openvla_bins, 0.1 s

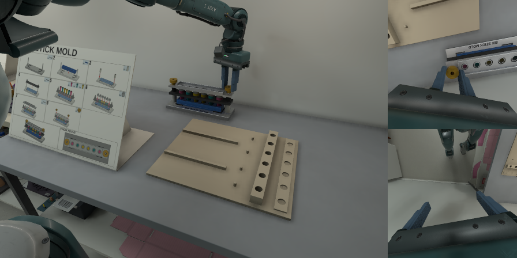R 61 6 -135, 0 84 54, 8 -54 84, 110. L 120 -146 801, 1 84 54, -67 -39 63, 29. Base. Camera 425, 0 -84 -54

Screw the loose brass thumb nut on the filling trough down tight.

128 128 128 128 128 128 255 128 128 128 128 126 126 90 128 128 128
